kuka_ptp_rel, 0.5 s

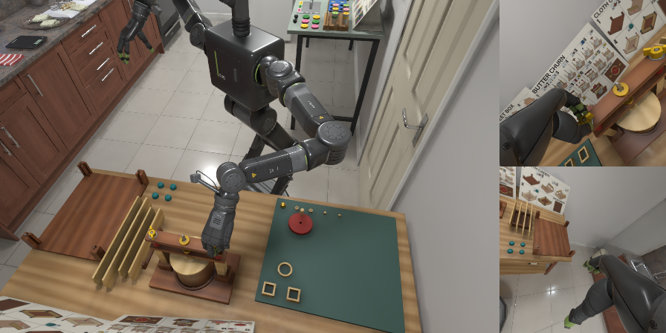R joints 40 114 -3 138 107 -73 44, 272 -318 437, 0 0 -100, 100 0 0, 96, tips 15 -12 123, 21 106 124, 4 106 125, -13 107 122, -28 104 102. L joints 78 73 -78 97 57 -67 54, 509 461 237, 0 0 -100, -91 -42 0, 10, tips 20 -33 124, 23 -59 126, 6 -57 124, -10 -43 56, -22 -42 51. Torso joints 370. Base. Camera 696 861 1042, -42 -52 -74, -74 67 -4

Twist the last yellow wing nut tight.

L: PTP_REL {A1 0.94, A2 1.40, A3 -0.80, A4 -10.19, A5 30.35, A6 10.71, A7 -53.60}
L: GRIP(0.0)
L: SET_thumb({thumb_x -1.9, thumb_y 0.0, thumb_z 0.0})
L: SET_index({index_x 0.5, index_y 0.1, index_z -0.6})
L: SET_middle({middle_x 0.3, middle_y -1.3, middle_z 1.0})
